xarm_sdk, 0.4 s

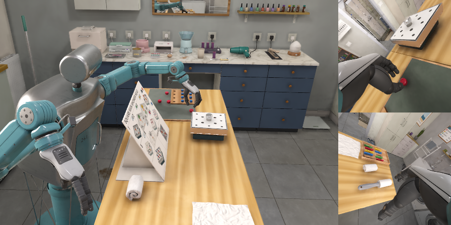R 466 -553 1072, 0 0 -100, 87 -50 0, 96, tips 15 -12 123, 21 106 124, 4 106 125. L 567 470 890, 0 0 -100, -98 18 0, 28, tips 15 -26 124, 24 -68 126, 6 -68 125. Base. Camera 836 -1047 1588, -23 87 -44, 97 26 1
right.set_servo_cartesian([465.6, -552.7, 1072.1, 180.0, 0.0, 59.9])
right.set_gripper_position(850)
right.move_thumb(15.0, -12.0, 123.1)
right.move_index(21.2, 105.6, 124.3)
right.move_middle(4.0, 106.3, 125.3)
left.set_servo_cartesian([567.5, 469.9, 890.0, -179.8, -0.1, -100.3])
left.set_gripper_position(244)
left.move_thumb(15.0, -25.8, 124.2)
left.move_index(23.6, -68.4, 125.5)
left.move_middle(6.3, -68.3, 125.0)
base.move(0.0, 0.0, 0.0)

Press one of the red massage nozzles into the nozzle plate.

right.set_servo_cartesian([465.5, -552.6, 1072.2, 180.0, 0.0, 59.9])
left.set_servo_cartesian([566.9, 470.1, 884.7, -179.8, -0.1, -100.4])
left.set_gripper_position(245)
left.move_thumb(15.1, -24.9, 124.3)
left.move_index(23.6, -68.6, 125.5)
left.move_middle(6.3, -68.4, 125.4)
